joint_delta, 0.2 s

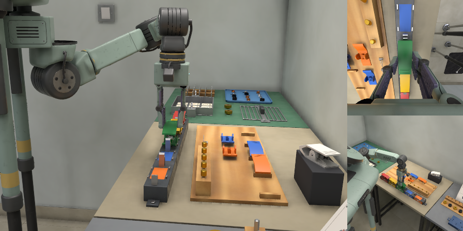R joints -28 109 72 123 64 94 12, 516 -233 98, -1 -1 -100, -93 36 1, 33. Torso joints 579. Base. Camera 287 -1147 350, 24 94 -25, 97 -25 1

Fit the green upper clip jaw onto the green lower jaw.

R500497507505507495499468 B500500500
